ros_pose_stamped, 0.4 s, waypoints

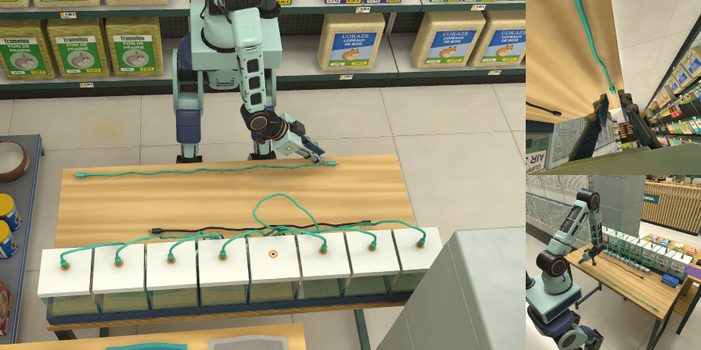R 382 254 853, -2 71 -71, -100 -2 1, 24. Camera 1407 -89 2280, -56 10 -82, 9 99 6
pose: {position: {x: 0.3824, y: 0.2542, z: 0.8532}, orientation: {x: -0.660, y: 0.647, z: 0.275, w: 0.265}}
gripper: {position: 0.0244}

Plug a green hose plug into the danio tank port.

pose: {position: {x: 0.3817, y: 0.2830, z: 0.8232}, orientation: {x: -0.659, y: 0.648, z: 0.273, w: 0.266}}
